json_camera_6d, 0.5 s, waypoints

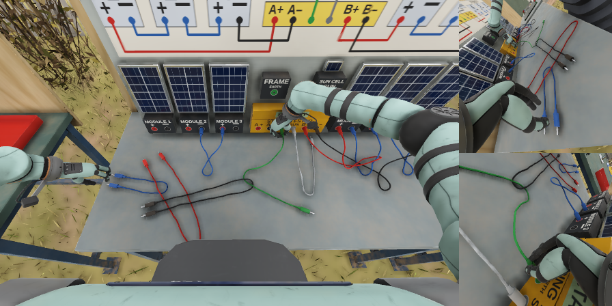R 203 -72 725, 40 35 85, -91 24 33, 6, tips 12 30 104, 17 48 105, 5 50 105. L -415 88 601, -5 47 88, -91 35 -24, 26, tips 13 -20 105, 18 -59 106, 3 -59 105. Base. Head 0 54. Camera 631, 0 -57 -82
{"right": {"position": [0.203, -0.072, 0.725], "rotation": [0.089, 0.904, -0.419, -0.912, 0.243, 0.329], "gripper": 0.006, "thumb": [0.012, 0.030, 0.104], "index": [0.017, 0.048, 0.105], "middle": [0.005, 0.050, 0.105]}, "left": {"position": [-0.415, 0.088, 0.601], "rotation": [0.415, 0.815, -0.404, -0.908, 0.346, -0.235], "gripper": 0.026, "thumb": [0.013, -0.020, 0.105], "index": [0.018, -0.059, 0.106], "middle": [0.003, -0.059, 0.105]}, "base": [0.000, 0.000, 0.000], "head": [-0.001, 0.944]}

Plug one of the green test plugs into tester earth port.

{"right": {"position": [0.208, -0.085, 0.730], "rotation": [0.088, 0.904, -0.419, -0.913, 0.241, 0.330], "gripper": 0.000, "thumb": [0.019, 0.065, 0.082], "index": [0.017, 0.024, 0.091], "middle": [0.004, 0.035, 0.098]}, "left": {"position": [-0.415, 0.088, 0.601], "rotation": [0.415, 0.815, -0.404, -0.908, 0.346, -0.236], "gripper": 0.026, "thumb": [0.012, -0.021, 0.105], "index": [0.018, -0.060, 0.106], "middle": [0.003, -0.059, 0.105]}, "base": [0.000, 0.000, 0.000], "head": [-0.002, 0.944]}
